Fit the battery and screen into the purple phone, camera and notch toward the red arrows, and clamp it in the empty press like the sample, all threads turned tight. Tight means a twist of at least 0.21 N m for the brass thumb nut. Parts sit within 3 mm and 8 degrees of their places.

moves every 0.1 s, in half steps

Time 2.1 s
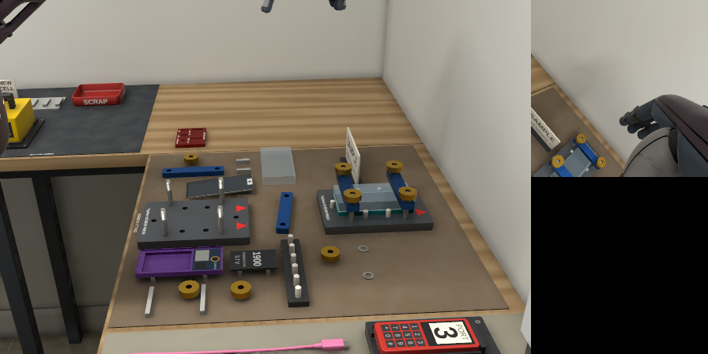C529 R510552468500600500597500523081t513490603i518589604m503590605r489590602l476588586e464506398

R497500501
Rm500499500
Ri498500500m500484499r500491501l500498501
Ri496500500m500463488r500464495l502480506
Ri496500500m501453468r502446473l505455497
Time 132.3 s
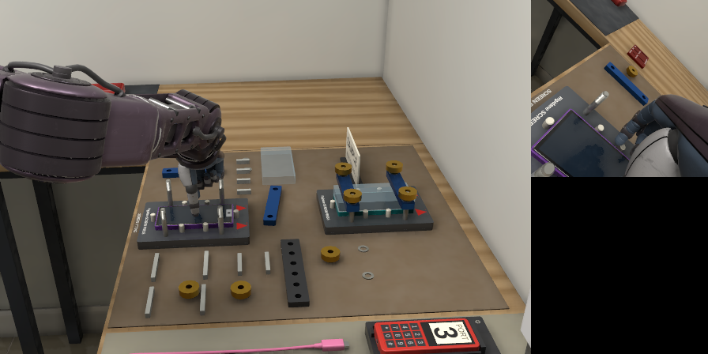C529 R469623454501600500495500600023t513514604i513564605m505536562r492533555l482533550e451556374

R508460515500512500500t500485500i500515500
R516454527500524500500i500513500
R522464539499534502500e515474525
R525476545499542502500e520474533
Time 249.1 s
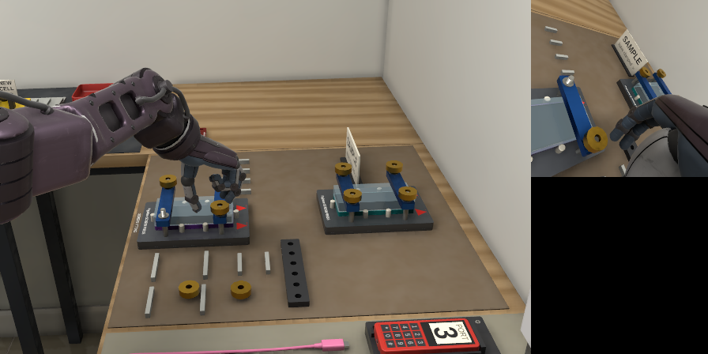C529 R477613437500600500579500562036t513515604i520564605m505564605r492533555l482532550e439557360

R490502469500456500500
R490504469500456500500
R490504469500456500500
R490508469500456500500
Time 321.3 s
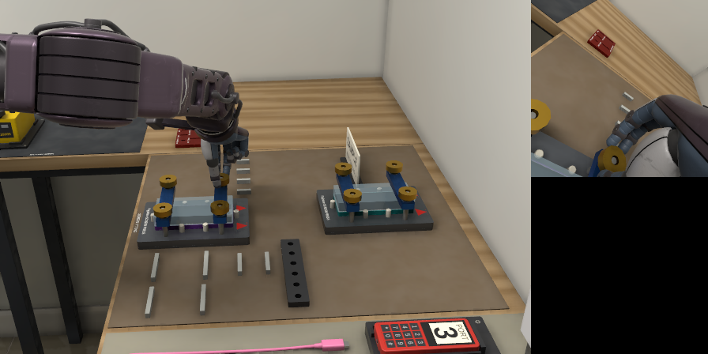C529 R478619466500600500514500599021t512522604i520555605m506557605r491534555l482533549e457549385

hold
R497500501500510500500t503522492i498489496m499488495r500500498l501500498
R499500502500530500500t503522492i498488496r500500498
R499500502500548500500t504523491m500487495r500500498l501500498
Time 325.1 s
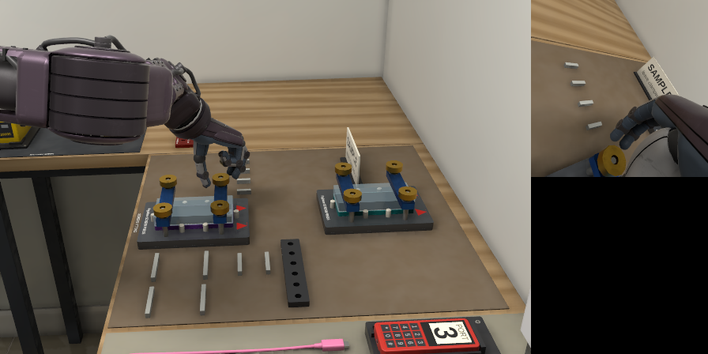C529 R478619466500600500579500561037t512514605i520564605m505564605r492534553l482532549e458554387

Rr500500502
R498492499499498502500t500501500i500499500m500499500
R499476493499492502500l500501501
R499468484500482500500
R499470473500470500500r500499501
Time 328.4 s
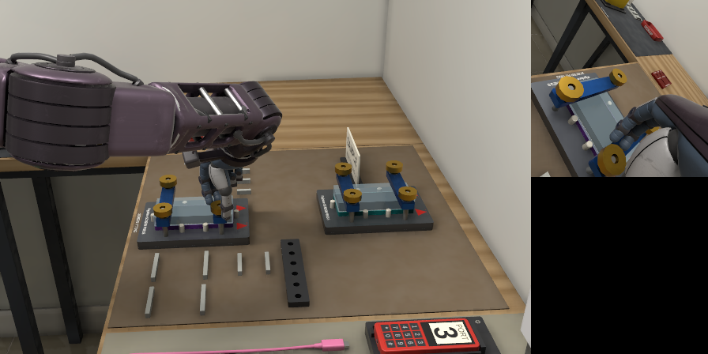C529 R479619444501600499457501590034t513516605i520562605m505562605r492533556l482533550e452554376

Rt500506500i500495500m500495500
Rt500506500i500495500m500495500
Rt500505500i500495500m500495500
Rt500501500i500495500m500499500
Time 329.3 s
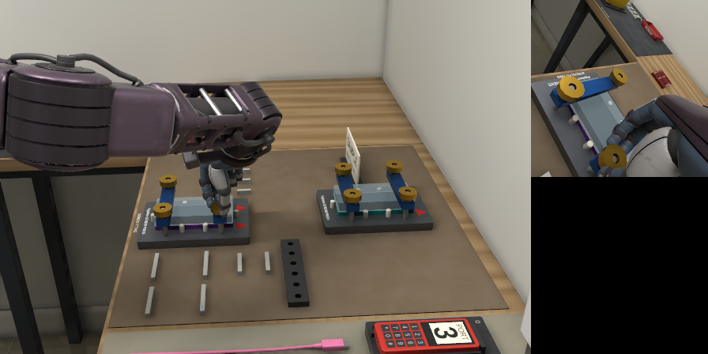C529 R479619444500600499457501590018t513525604i520555605m505556605r492533553l482533548e452554376

R498498504500554500500r500500498
R499498502500582500500r500500498l500500498
R499498502500594500500e468478459
R499498502500594500500t507530486m498482492r500500498l500500498
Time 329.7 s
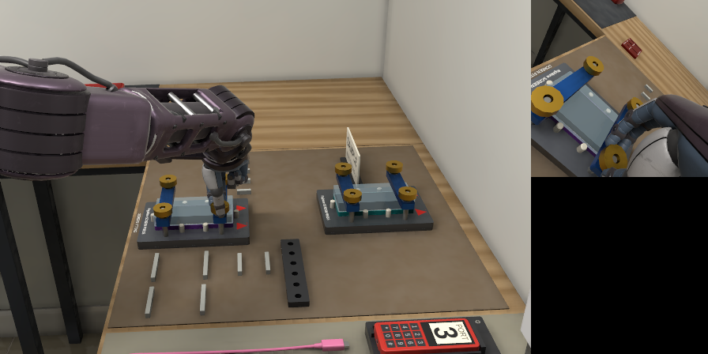C529 R479619444500600499500501600018t510525604i521554605m507557605r492533551l482533546e447552369

R501498503500588500500
R501500503500586500500
R501500503500586500500t509530486r499501498l500501499
R501500503500590500500
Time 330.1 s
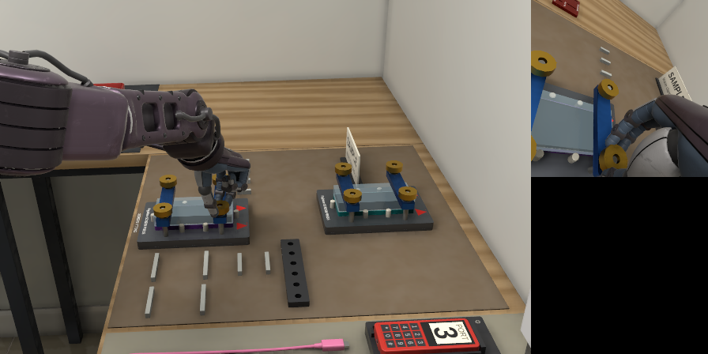C529 R479619444499600499548501588018t510525604i521553605m508557605r492533549l482534544e445551367

R502498501501594498500
R502498501501598498500
R502498501501600498500
R502498501500598500500t509531486i496486495r500501499l500501499e543506560
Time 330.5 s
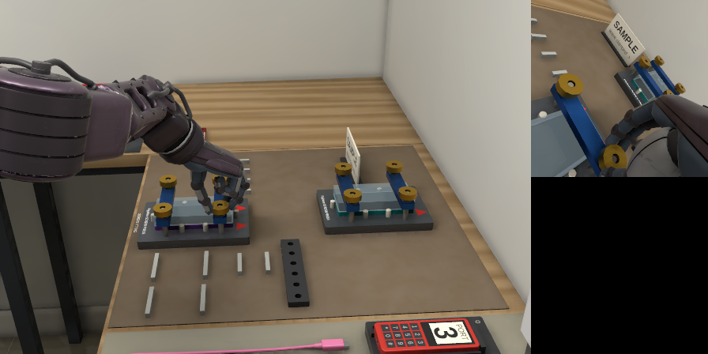C529 R479619444499600500593501537018t511525604i522554605m508557605r491534548l482535544e449554371

R502498501500570500500
R502498501498536499500
hold
hold
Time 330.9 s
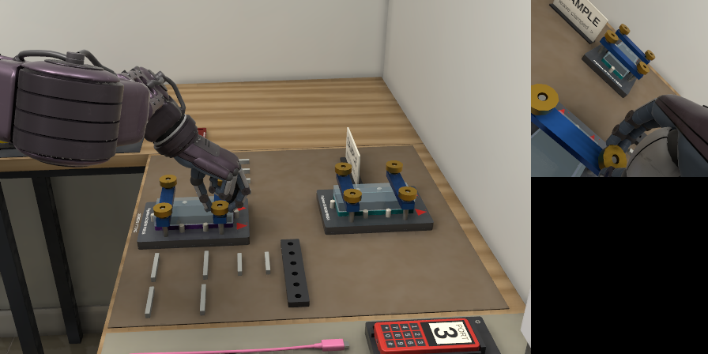C529 R479619444500600500600500506018t512524604i520554605m507556605r491535547l482536543e453554378

R500498500500500500500t509531485r500501500
Rt506520493i498491497m498489496
Rt501504499i500498499m500498499r500499500
Rt500498500i500502500m500502500r500499500
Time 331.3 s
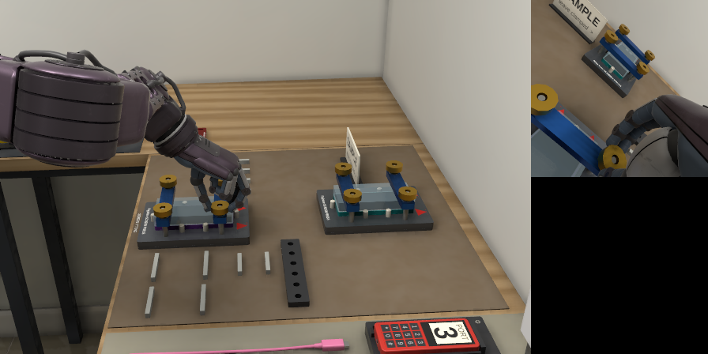C529 R479619444500600500600500506021t512522605i521554605m507557605r492535547l482536543e453554378

Rt500497500i500504500m501504500
Rt500492500i500508500m500508500r500500501l500499501
Rt501492500i499509500m499507500r500500503l501498502
Rt501495500i499505500m498503500r500499503l500499503
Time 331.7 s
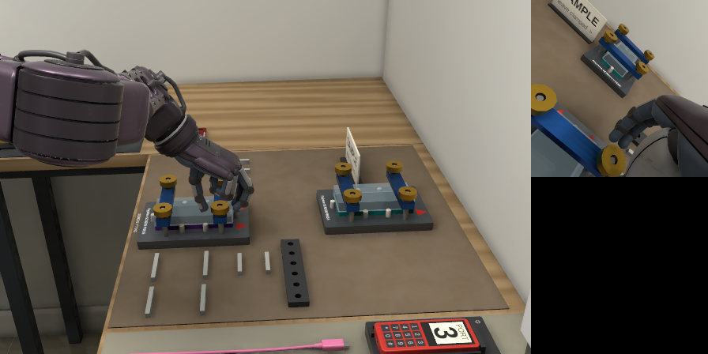C529 R480619444500600500600500506036t512515605i520563605m507565605r492534549l482534544e453554378

R497500501t501499500r500499505l501498503
R497500501500486500500t500501500m499498500l500499504
R497500501500452500500r500500503
R498500499500418500500r500501503l500500503
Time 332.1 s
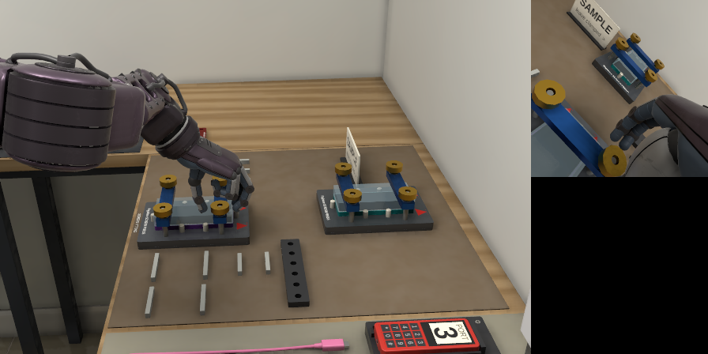C529 R480619444499600500597501524036t513515605i520564605m505563605r492534553l482533548e452554375

R496500498500400500500r500500502
R496498498500398500500
R497498501502404501500
R499498502502410501500
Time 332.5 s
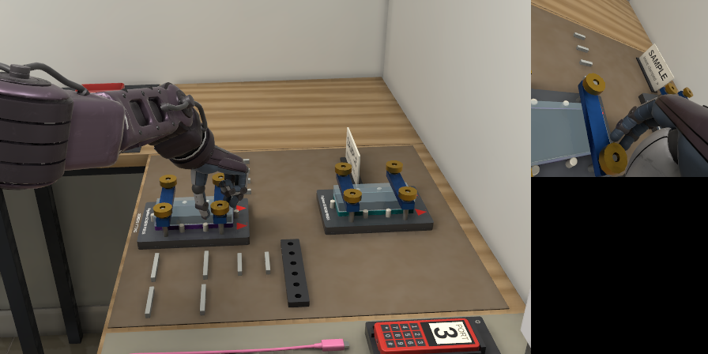C529 R479619444499600499562502578035t513515605i520564605m505563605r492534555l482533550e445553366

R499498502502414501500e500478504
R502498501501418498500
R500498500501418498500e512514512
R497500501500410500500
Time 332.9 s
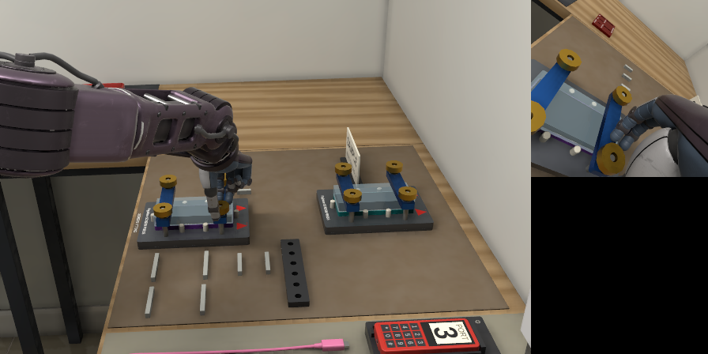C529 R479619444500600499513501599035t513515605i520564605m505563605r492534555l482533550e446551368

R495498502502414501500
R496496505503442499500
hold
R496500503500496500500
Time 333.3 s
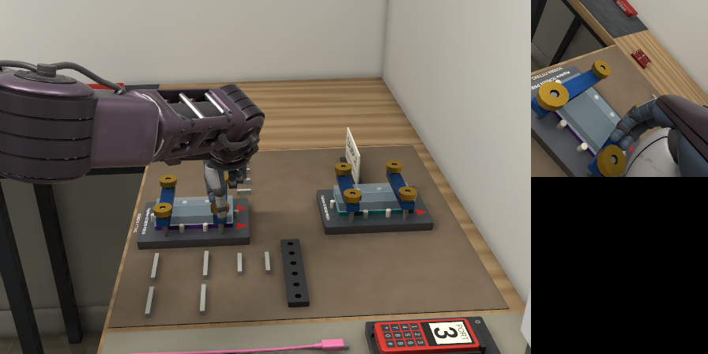C529 R479619444500600500480500598035t513515605i520564605m505563605r492534555l482533550e449555371

Rt500505500i500496500m500495500
R497500501
Rt500505500i500496500m500495500
Rt500505500i500496500m500495500
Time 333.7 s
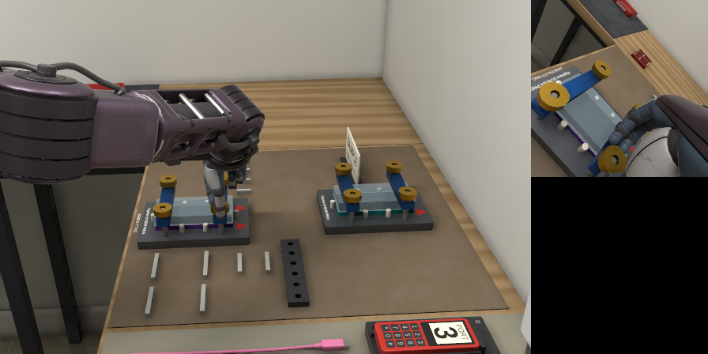C529 R479619444500600500481500598026t513520605i520559605m505558605r492534555l482533550e449555371

Rt500505500i500496500m500495500
Rt500505500i500496500m500499500
Rt500500499i500496500
Ri500496500m500500499
Rt500506499i500499500m500496499
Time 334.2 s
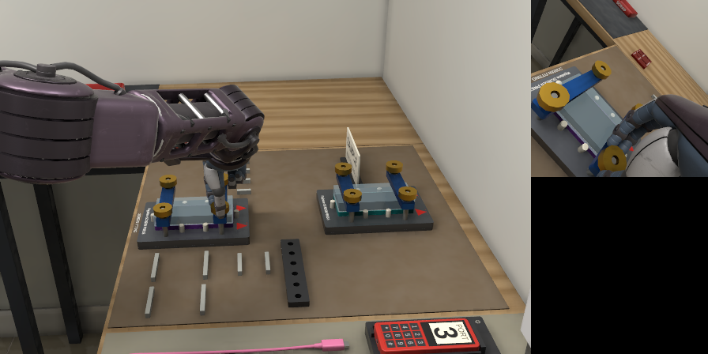C529 R479619444500600500481500598023t513521604i520555605m505557605r492534555l482533550e449555371

Rt502519495i499494498m499491497r500500499l500500499
Rt503526491i499491496m499487495r500500497l501500498
Rt502525491i499490497
R499498502500514500500t502525491m500487495l501500498
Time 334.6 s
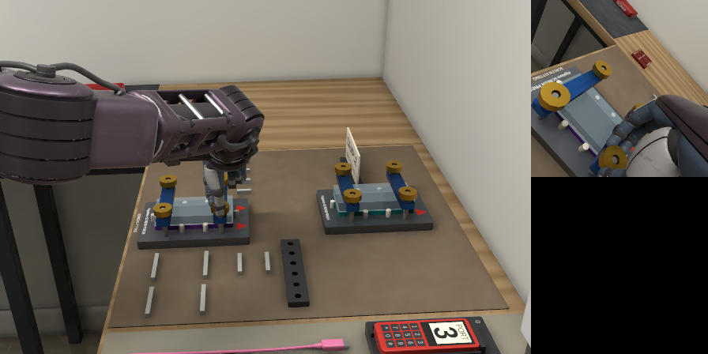C529 R479619444500600500481500598018t513524604i520554605m505556605r492534553l483533548e449555371

R499500502498548499500i498490497r500500498l500500498
R500500500498578499500t503526490m500486494r500500498
R500500500498590499500t504528488i498489496m499484493r500500498l500500498
R502500501500586500500t507531486i498487495m498482492r500500498
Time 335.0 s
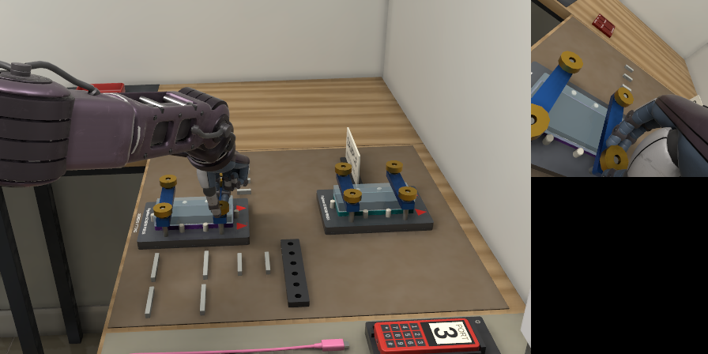C529 R479619444500600498521502598018t509525604i520554605m507558606r492533551l482533546e446553367

R502500501500586500500m498481491r500500498l500501498
R502500501501588498500t509531486r500501498
R502500501501594498500
R502500501501598498500
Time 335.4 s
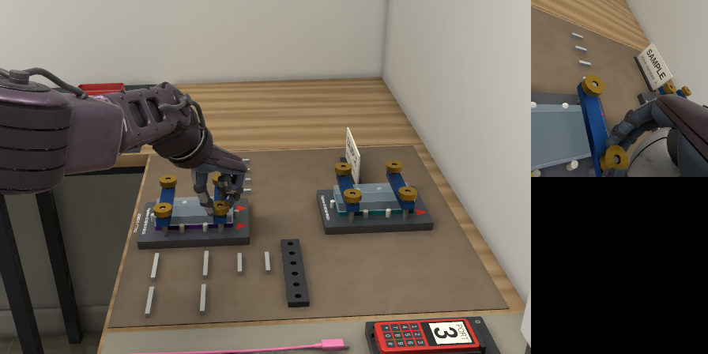C529 R479619444499600500575501566018t509525604i521553605m507558605r492534548l482534544e445554366

R503500499500602500500
R503500499500602500500t510531486r499501499l500501499e540510556
R503500499498582499500
R501498498498544499500
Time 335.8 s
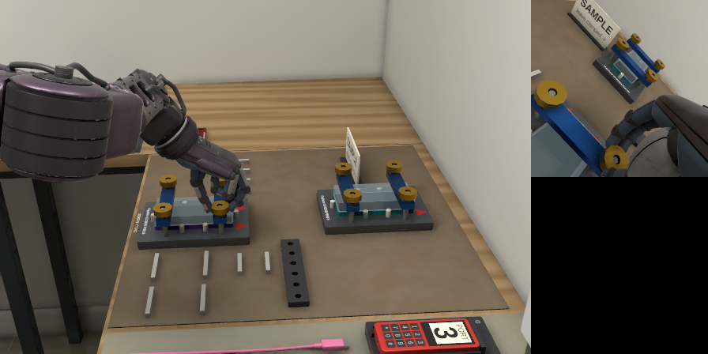C529 R479619445500600500599500514018t510524604i521553604m507557605r491535548l482535543e451556374

hold
Rt511532485r500501499
R500500496500502500500
hold
Rt512532485m497480491
Rt509523492i497491497m498486495
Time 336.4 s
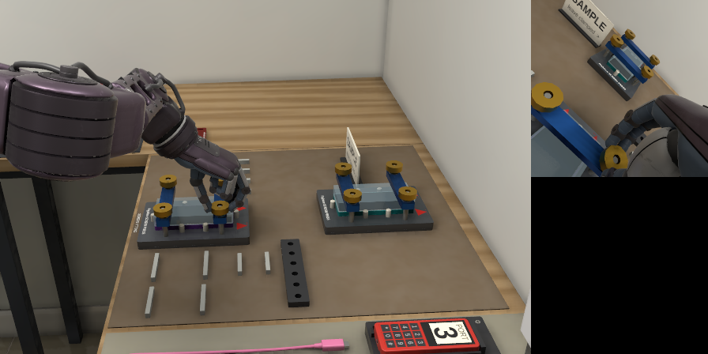C529 R479619445500600500599500512018t510524604i521553604m506558605r491536547l482535543e452557376

Rt503507499i499497500m500496499
Rt499499500i500501500m502502500
Rt499497500i500503500m501504500
Rt500494499i500505499m501505499r500500501
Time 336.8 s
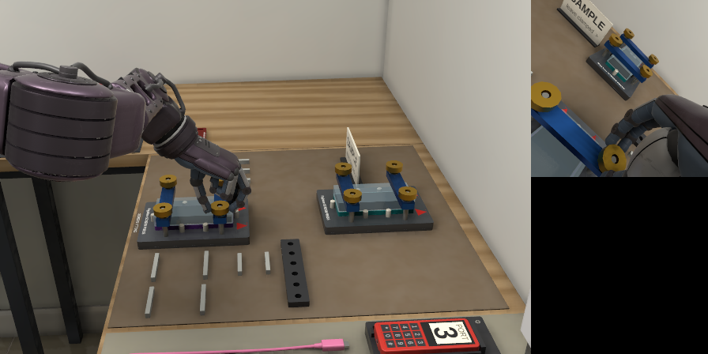C529 R479619444500600500599500511022t510522605i522555605m507559606r491536547l482535543e452557376

Rt502491500i500508500m500507500l500499503
Rt502493500i498509500m499503500r500498505
R498498504t502497500i498504500r500499503l501498505
R498498504500490500500i499500500m499499500r500498504
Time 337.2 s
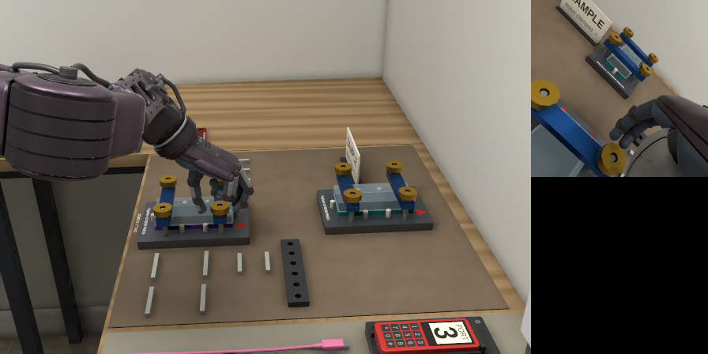C529 R479619444500600500599500511037t511514604i520565605m506564605r491534551l482533546e452557376

R499500502500454500500t501501500r500498503l500500502
R498500499500418500500r500499503l500500502
R496498498500396500500
R496498500500392500500
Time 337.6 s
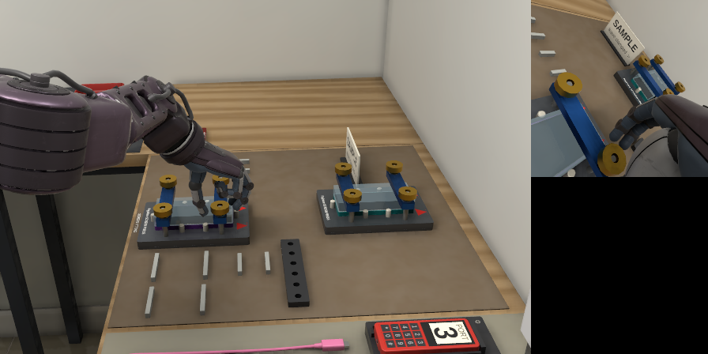C529 R479619444499600499586501551035t512515604i520563605m506564605r492533554l482533549e447556368

R497498501500400500500r500501501
R500498500502410501500
R500498500503416499500
R502498501501416498500r500500501
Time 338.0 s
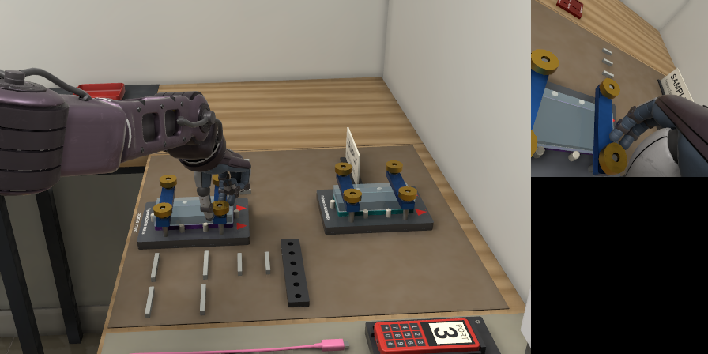C529 R479619444499600499546502589035t512515604i520563605m506564605r492534555l482533550e444554366

R499498502501416498500
R496498503500408500500
R496500503502398501500
R496498503502416501500
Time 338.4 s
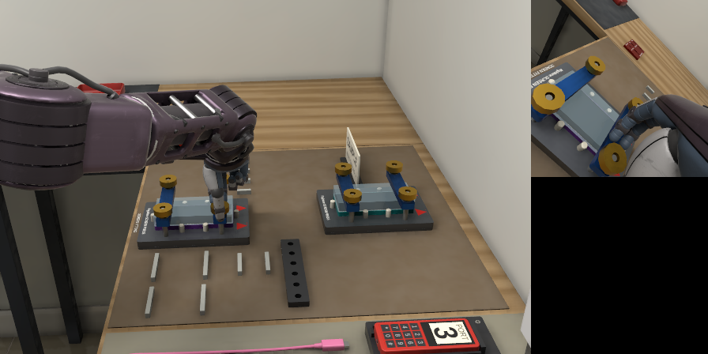C529 R479619443500600499481501598035t512515604i520563605m506564605r492533556l482533550e449556371

R496498503502452501500
hold
Rt500501500m500498500
Rt500505500i499496500m500495500
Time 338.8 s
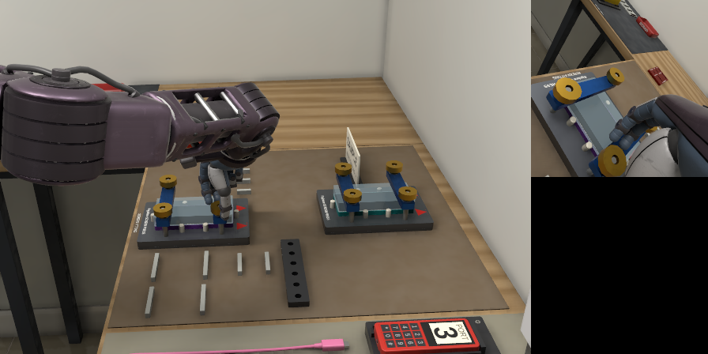C529 R479619444500600500461500592035t512515604i520563605m506563605r492533556l482533550e451557374

Rm500495500
Rt500504500i500496500m500495500
Rt500504500i500496500m500495500
Rt500504500i500496500m500495500
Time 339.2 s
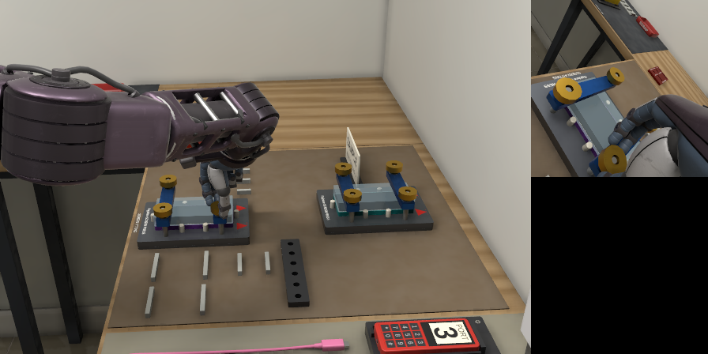C529 R479619444500600500461500592025t512520604i520558605m506558606r492533556l482533550e451557374

Rt500504500i500496500m500499499
Rt500499500i500496500m500500499
Ri500496500
Rt501509498i499497499m499494498r500500499
Rt502520494i499492497m499489496r500500498l500500498
Rt502524492i498490497m499487496r500500497l501500498
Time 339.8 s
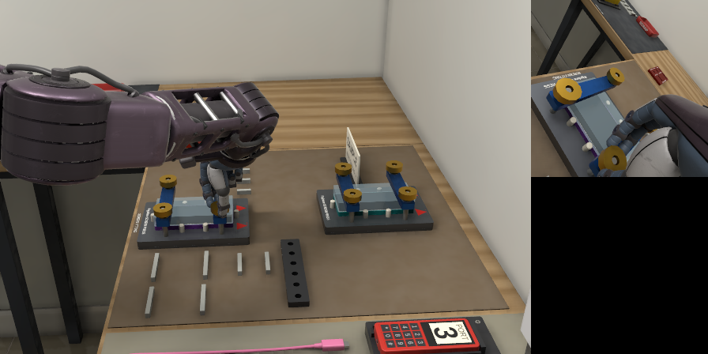C529 R479619444500600500461500592020t513523604i520554605m505556605r492533555l482533549e451557374

Ri499490497
R499498502500514500500m500487495r500500498l501501498
R499500502500536500500t502522492r500500498
R499500502500552500500t502523491i498490496r500500498l500500498
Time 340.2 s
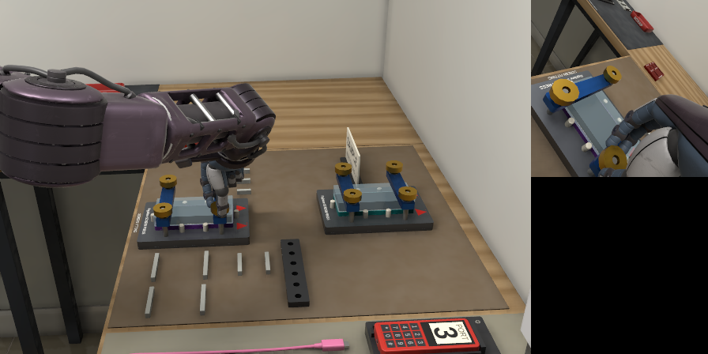C529 R479619444500600499470500595018t512524604i521553605m506556605r492533552l482534547e450557373

R499500502501560498500t504525490i498489496m499485494r500500498l500500498e479486468
R501498503501548498500t506528489i497489496m498483493r500500498
Rt509530487i497488496m498481492r500500498l500500498
Rt511530487r500501498l500501498
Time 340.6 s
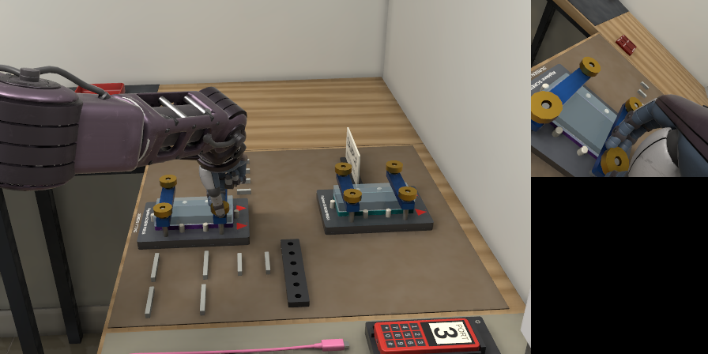C529 R478619444500600500499500600018t506524604i520552604m506558606r492533550l482533545e447555368

Rt513530487i498489496m498481491
Rr500501499
Rt510522492i499492497m498486494
Rt502507499i499498499m501496499
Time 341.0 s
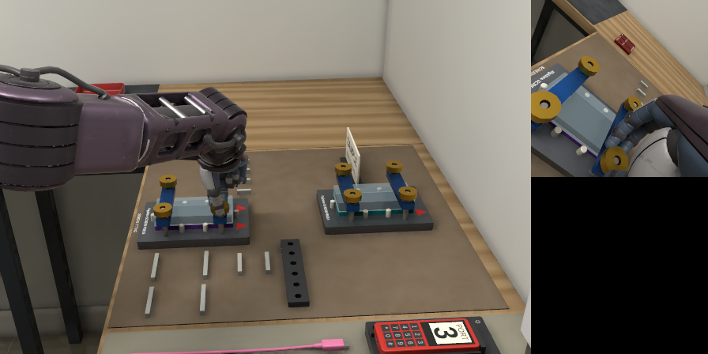C529 R479619444500600500500500600017t507524604i521552605m504557605r492534548l482534543e447555368

Rt499498500i499501500m503502501r500499501
Rt499496500i499503500m502504500
Rt500494500i500505500m501505500l500499501
R502500501t504491500i500509500m500507499r500500503l500498502
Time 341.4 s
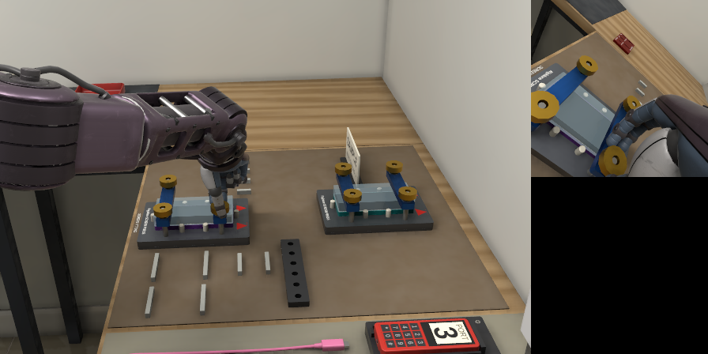C529 R479619444500600500500500600026t506520604i521556605m506561606r492533549l482534543e447555368

Rt505494500i499509500m499503499r500500503l500499504
R497500501t505497500i499505500r500499503
R497500501498490499500t503500500m499499500r500500502
R497500501498452499500r500500502l500500501
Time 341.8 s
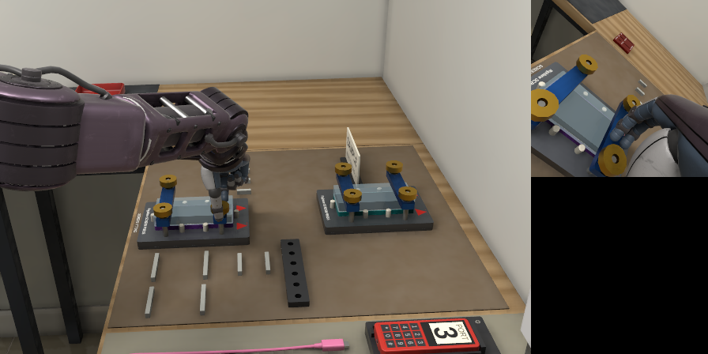C529 R479619444500600500499500600037t511515604i520564605m505564605r492533552l482533547e447555369

R499500502500420500500m500499500l500500501
R500498504502434501500m500499500r500500502l500500501
Rr500501502l501500502
R497498501500494500500
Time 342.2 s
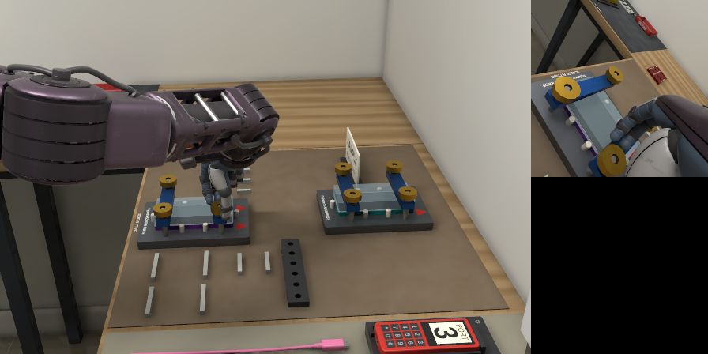C529 R479619444500600500462500592036t512515604i520564605m505563605r492533555l482533548e451557374

Rt501504500i500496500m500495500
Rl500500501
Rt501504500i500496500m500495500
Rt500503500i500496500m500495500
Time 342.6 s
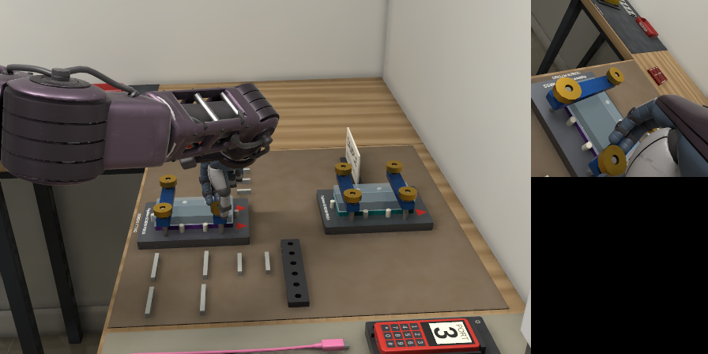C529 R479619444500600500461500592028t513518604i520560605m505558605r492534555l482533550e451557374

Rt500503500i500496500m500495500
Ri500496500m500500501
Rt500503501i500496501m500501500
Rt500503500i500496500
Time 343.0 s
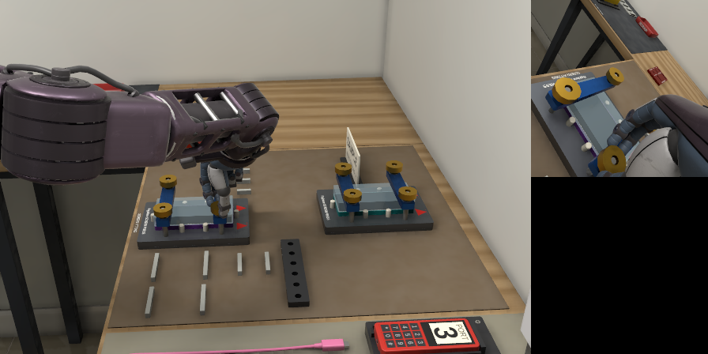C529 R479619444500600500461500592023t513521604i520556605m505557606r492534555l482533550e451557374

Rt500499500i500499500m500498499
Rt501509497i499496498m500493498r500500499l500500499
Rt501516495i499492497m500490496r500500497l500500498
Rt502520494i498490497m499489496
R500498500500504500500t502521493m499488495l501500498
R499498502498522499500i498490497r500500498l501500498
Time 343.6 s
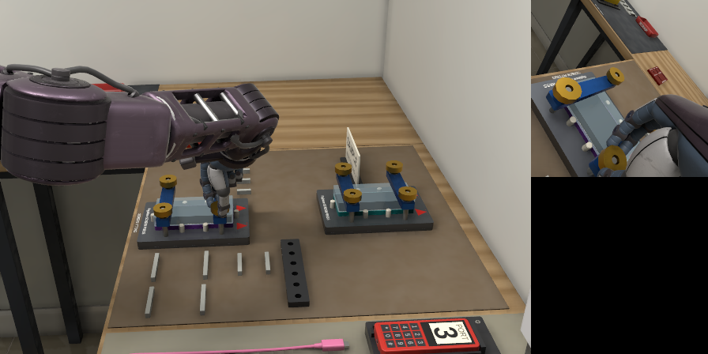C529 R479619444500600500461500592019t513523604i520554605m505556605r492534553l482533548e451557374

R499498502498544499500t502522492i499489496m500487495r500500498
R499498502500556500500t503525490i499487495m500485494r499500498l500500498e479486468
R502498501500560500500t505528488i498487495m499484493r499500498l500500498
R502500501500560500500t507529488m498482492r500500498
